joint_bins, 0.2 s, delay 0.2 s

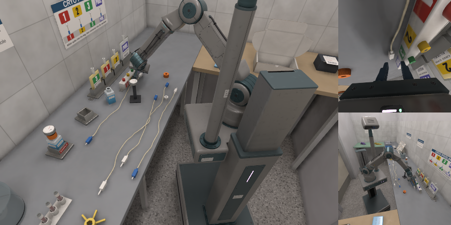R joints -42 44 22 102 -91 50 -33, 494 444 48, 72 2 -69, 21 95 24, 34. Torso joints 514. Base. Camera -594 397 711, 72 -9 -69, -10 -99 3

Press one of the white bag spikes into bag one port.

128 128 128 128 128 128 128 0 128 128 128 128
